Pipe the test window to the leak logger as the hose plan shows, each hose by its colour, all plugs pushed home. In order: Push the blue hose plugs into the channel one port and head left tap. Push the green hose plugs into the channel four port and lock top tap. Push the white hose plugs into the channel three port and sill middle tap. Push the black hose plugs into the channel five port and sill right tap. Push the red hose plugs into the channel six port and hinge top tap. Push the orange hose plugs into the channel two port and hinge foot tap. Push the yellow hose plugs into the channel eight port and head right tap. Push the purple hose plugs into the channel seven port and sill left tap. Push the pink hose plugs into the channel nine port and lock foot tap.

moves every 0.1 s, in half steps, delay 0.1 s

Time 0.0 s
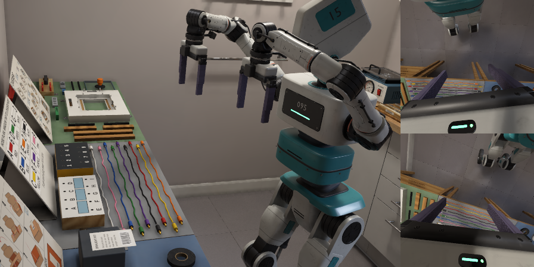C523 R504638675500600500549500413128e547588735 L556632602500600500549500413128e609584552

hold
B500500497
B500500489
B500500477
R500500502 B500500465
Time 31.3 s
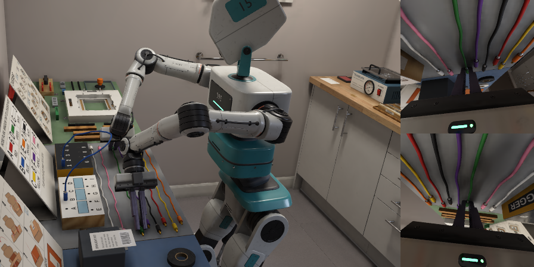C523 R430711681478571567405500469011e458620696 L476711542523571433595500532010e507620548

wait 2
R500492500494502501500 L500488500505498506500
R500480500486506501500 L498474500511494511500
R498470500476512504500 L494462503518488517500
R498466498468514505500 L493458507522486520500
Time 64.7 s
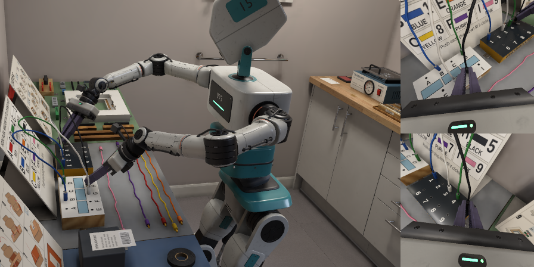C523 R385698657459571442418499557010e469635742 L426697584431571515521500598010e526630525

hold
hold
hold
hold
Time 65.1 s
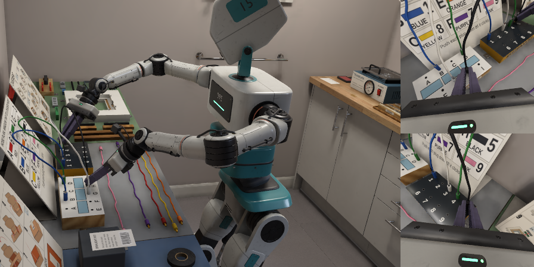C523 R385698657459571443418499557010e469635742 L426698584430570515521500598010e526631525

hold
hold
R503540506505500494500 L506540497499500488500
R503552506507500491500 L508554497
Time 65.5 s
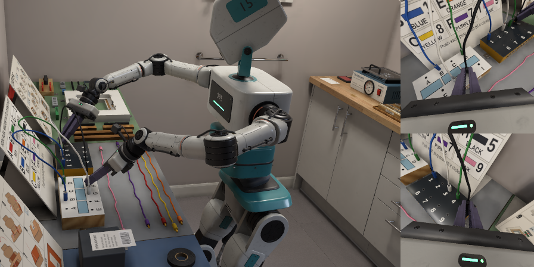C523 R385698657459571443418499557010e469635742 L426698584431570515521500598010e526631525

R503564508511500491500 L510564497497500486500
R505566510513500491500 L510572495496498482500
R505570510513500489500 L510570497498498480500
R505572510 L512570495
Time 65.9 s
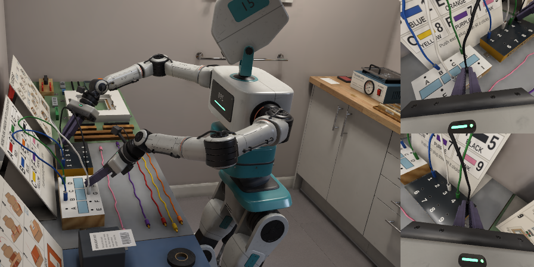C523 R385699657459571443418499558010e468636741 L426699584430570514521501598010e525632525

L512572495
hold
hold
R505550508509498491500 L508550497497498484500
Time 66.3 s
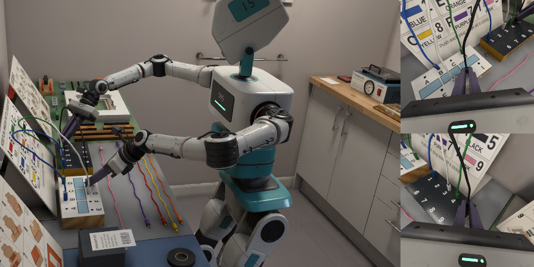C523 R385699657459571443418499558010e468636741 L426699584430570515521500598010e525632525

R503530506505498494500 L504530498499498488500e494494505
R500518504504498496500 L504518498499500492500e498490502
R500508502504500498500 L502506498500500496500
R500500502502500500500 L500500498500500498500
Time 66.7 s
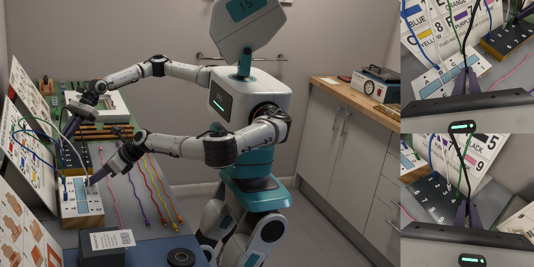C523 R385699657460571442418500557010e469636742 L426699584431571515521500598010e526631525

R498496500500500500500 L500496498
L500496498500498500500
hold
hold
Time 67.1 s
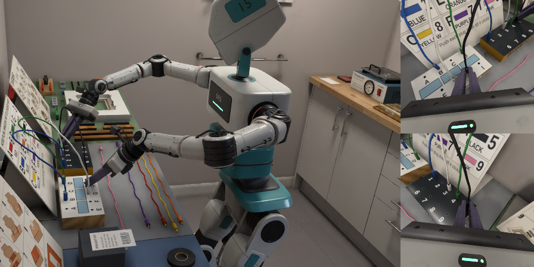C523 R385699657460571442418500557010e469636742 L426699584431571515520500598010e526631525

R498496500500500502510 L500496500500500502510
hold
hold
hold
R502500502
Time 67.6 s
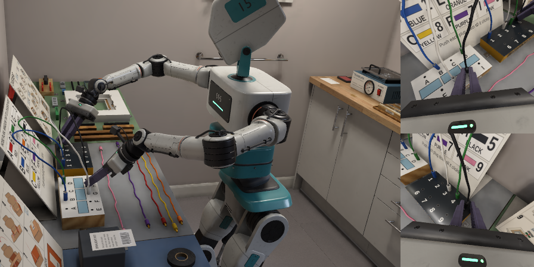C523 R384698657460571442418499557020e469636742 L426698584431571515520500598020e526631525

hold
R502502502 L502502500
R506494505 L508494497
R509484513502500500500 L516486497498502498500
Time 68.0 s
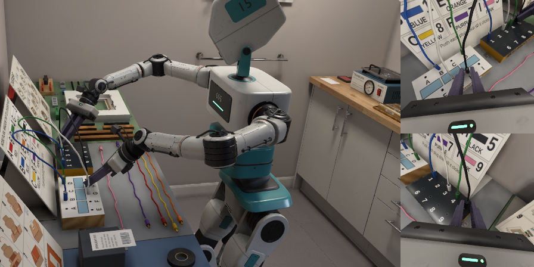C523 R385698657459571442418499557020e469636743 L427698584431571515520500598020e526631525

R514478519512494497500 L520482496491506491500
R516476521524488496500 L522480496482512481500
R516472523532486495500e490458483 L524478494478516476500
R518470527534486495500 L530474493478516474500
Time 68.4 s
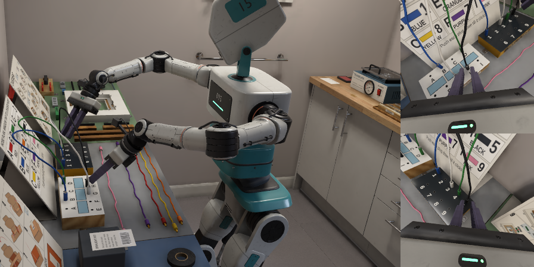C523 R388693661464578449415494552020e470632744 L431694583438578512527506596020e527625525

R525464530534486495500 L537472491477518472500
R529462534536484493500 L543470488477518472500
R535458537536484493500 L549470486478518474500
R542456543536484495500 L557474481476518474500e499458516
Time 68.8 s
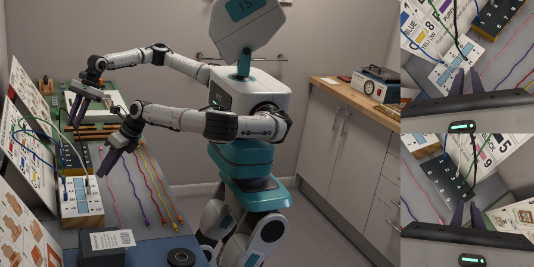C523 R393685668472590467409486539020e468623740 L439687581457590505542515590020e525615529

R550458548536484495500 L564480474476516474500
R560464549534484495500 L570484472475516472500
R570476548534486493500 L573490468475516472500
R578488547536486493500 L575496467476518474500
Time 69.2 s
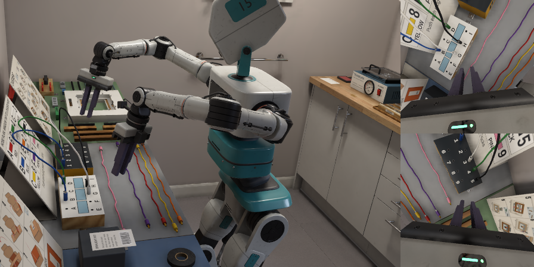C523 R405676679477597489405480523020e470616741 L454683575475597492557521580020e526608531

R582502543536484493500 L575502465478518474500
R584514539536484493500e513484511 L575508463477516472500
R583526535536484493500 L571514464475516472500
R579534529536484493500 L567520468476516474500
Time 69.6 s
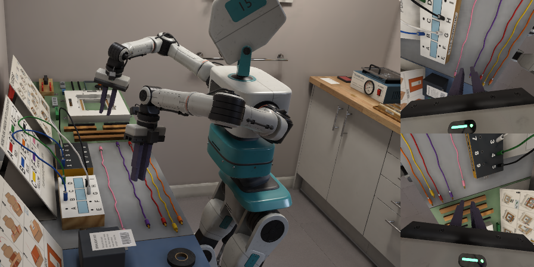C523 R423677688481597513402480506020e474612744 L470683567493597477571521567020e528604531

R570542524534486493500 L564524470476518474500
R562546521534486493500 L558528471475518472500
R552548516534484493500 L548530476477516472500
R543548512534484493500 L540532480478516474500e466506529
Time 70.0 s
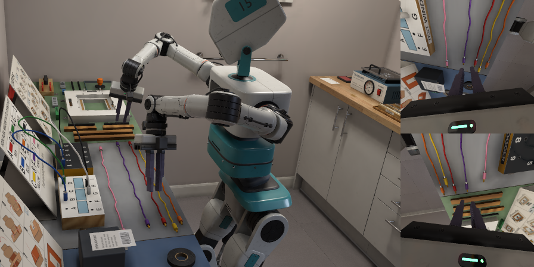C523 R438686693482592536402485490020e472612741 L484689561508591460583517553020e526604533

R535544509534486495500 L533534483476516474500e459508538
R527542506534486495500 L525534488476518474500
R518540502536484493500e465510423 L517534492478518474500
R512536501534486495500e469514422 L512530495480516476500
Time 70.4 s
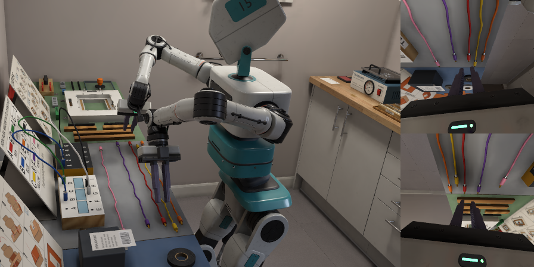C523 R445695695480580556403493476020e465613729 L491696558518580442592507539020e517607540

R508532501524490496500e479516444 L506528495484512481500
R504528502514494497500 L504526498489508489500
R502518500 L502516502
R500506500500498500500
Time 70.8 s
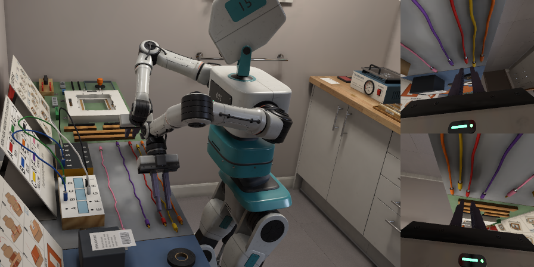C523 R446702695478570567405500468020e460617716 L492702557523570433595500532020e509613548

R500500500
hold
R500504500 L500502500
R502518502500502500500 L500520498
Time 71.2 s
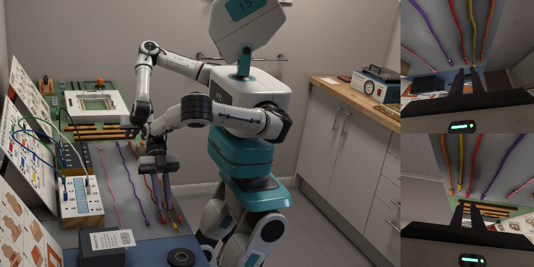C523 R446702695477571567405500468020e460617715 L492702557522571433595500532020e509613549

R502536504 L500538498
R502542502 L498542498
R500538500 L500536500
R500522500 L500522500
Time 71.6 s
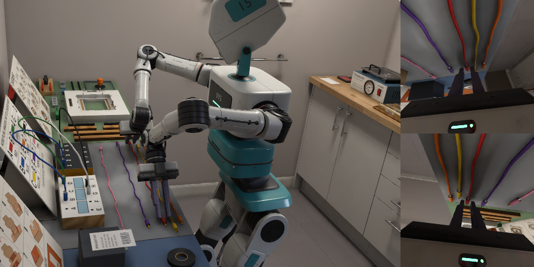C523 R447710696478571567405500469020e459621714 L492710557523570433595500532020e507617549

hold
hold
R500502500498500498480 L498502500502500500480
hold
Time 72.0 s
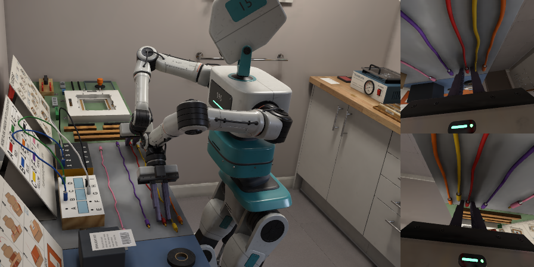C523 R447711696478570567405500469020e458623713 L492711557523570433595500532020e506619550

hold
R500502500500500500500
hold
hold
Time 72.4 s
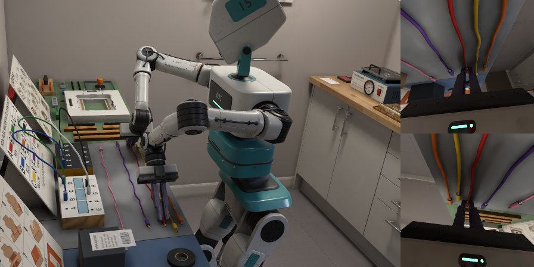C523 R447711696478571567405500469011e458622714 L492711557523571433595500532010e507619549

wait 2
R500490498492504501500 L500488500505498506500
R498474498486508501500 L500476500511494511500
R498462496476510504500 L496464500518488517500
R497460492468514505500 L492460499522484520500
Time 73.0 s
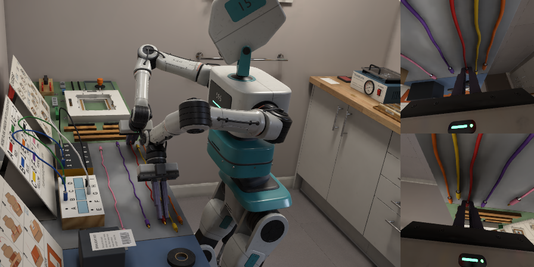C523 R446709696479574564404498471011e459620717 L492709557521574436594503534010e509616546

R493456487466516505500 L486456495524484524500
R490452479466516505500 L481454494526484526500
R485448469464516505500 L471450492526484524500
R480446460464516505500 L459448492524484524500
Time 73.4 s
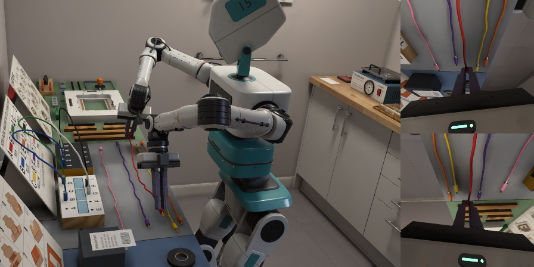C523 R445699693482587545402488484011e466615732 L489699556513587453588512546010e522609534

R473450448466516505500 L445448489524484524500
R468454437466516505500e509486507 L435452488524486526500
R463458425464516505500e504486498 L422458485524486526500e530498481
R461464419464516505500 L414464483524484526500e517502488
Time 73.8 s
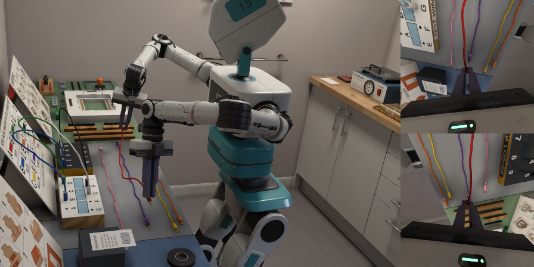C523 R439688681483596523402483500011e470613738 L477688554500596472579517559010e534607525

R458474413464516505500 L408470484526484526500
R456482409464516507500 L404480484524484526500
R454490410464514507500 L402490486524484526500
R454498412464514507500 L405496488524484526500
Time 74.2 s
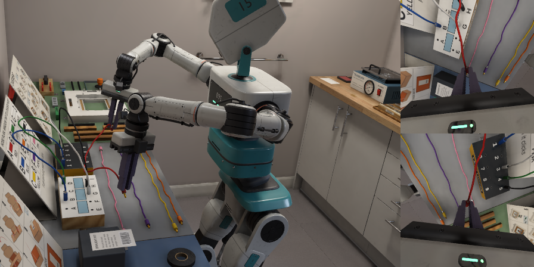C523 R431681662481598499403481517011e468612734 L458681550484598490567518572010e535609523

R457504417464516507500 L409506490524484526500
R461510423462516505500 L415514493525486528500
R464518431462516505500 L423518497525486528500
R467522439464516507500 L434522498524484526500e499532492
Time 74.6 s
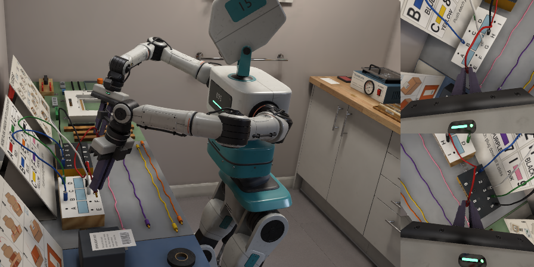C523 R421682644476594476407485533011e465616731 L437682548466594505555516582010e533616523

R471524448464516507500 L444526499526484526500e509534487
R476526458462514507500 L454526502526484526500
R479528468462516507500 L462526503526484526500
R484526473466516505500 L468526505524484526500
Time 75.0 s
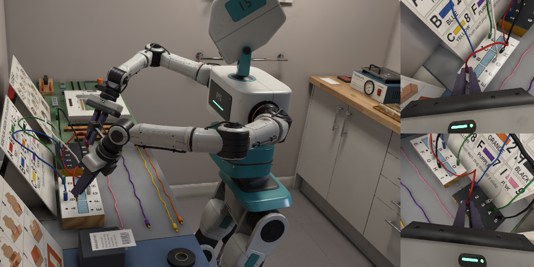C523 R415687632467583455413492548011e464623732 L425687547447583517542508590010e533624520

R488524479474512504500e503524510 L476524506520488520500
R490522483482506504500 L482522506513492513500
R495514490490502501500 L490514503
hold
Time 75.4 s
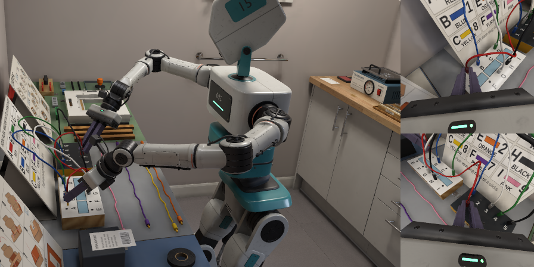C523 R412692627460571442417500556011e465630735 L419692548434571523533500595011e536631518

L500500502500500502500
hold
hold
R498500500
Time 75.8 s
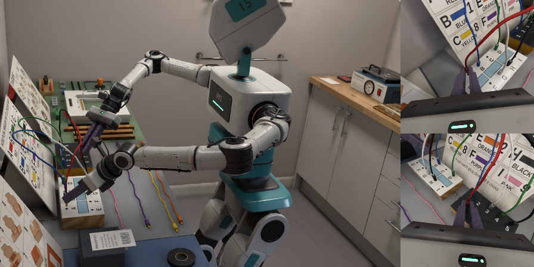C523 R411693627460571441418501557011e465630735 L418693548433570523532500595011e536632518

hold
hold
hold
hold
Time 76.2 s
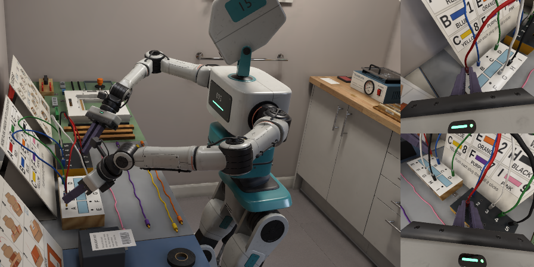C523 R411693627460571441418501557011e465630735 L419693548433570523532500595011e536632518

hold
hold
hold
hold
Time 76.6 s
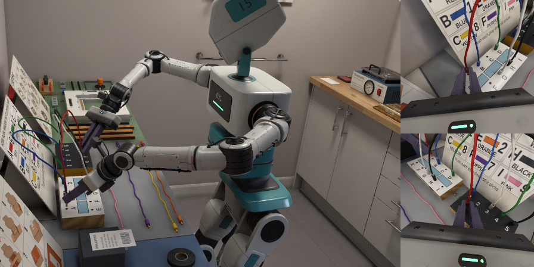C523 R411693627460571441417501556011e465630735 L419693548433570523532500595011e536632518

hold
R500504500500502502500 L500504500
R498508500 L500510500500500498500
R498514500 L500516500
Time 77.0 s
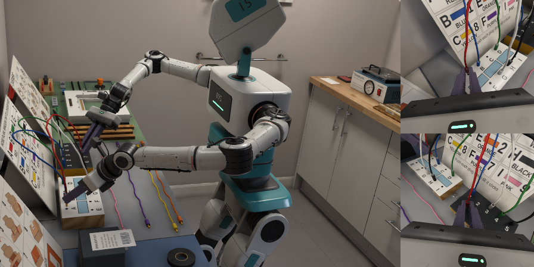C523 R411693627460570442418500557011e465631735 L419693548433570523532500595011e536632518

R498520500502500500500 L500520500
R500526502 L502524500500500498500
R502528502504500498500 L504528500498500496500
R500532504 L504534500497500494500
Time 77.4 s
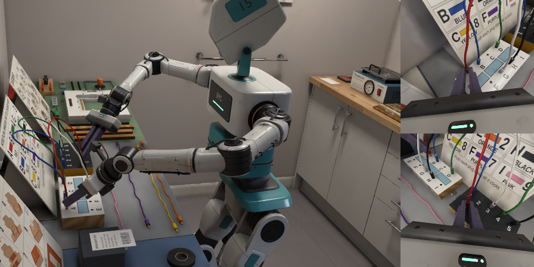C523 R411696627459570442418499557011e464632734 L419696548433571523532500595011e536633518

R501530506506502495500 L506538497497500492500
L506532497
R501526506
L506532497499500490500
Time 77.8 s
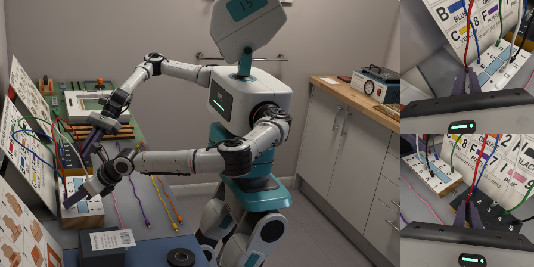C523 R411698627459570442418499557011e464633734 L419697548433571522532501595011e535634519

hold
hold
R501540508507500493500 L506544497497502490500
R503554508509500493500 L508556497497502488500
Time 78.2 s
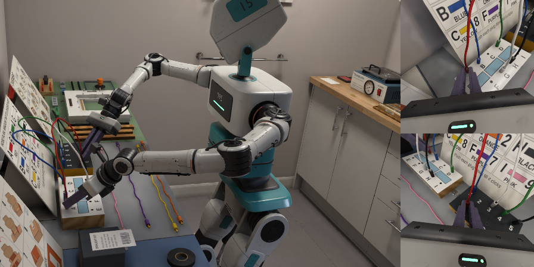C523 R411698627459570442418499557011e464633734 L419697548433571522532500595011e535634519

R503564510511502491500 L510568497497500484500
R505566512513502489500 L512578497496500482500
R505570512515500487500 L512580495496500480500
R505572512 L512578495
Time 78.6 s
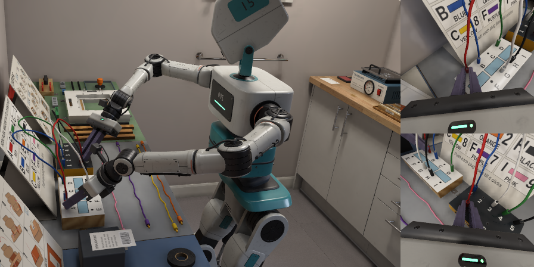C523 R411699627458570442418499557011e464635733 L419698548433571522532501595011e534635519

hold
hold
R503552510511502489500e493498487 L508552497497500486500
R501532506507502493500 L506532497499500490500
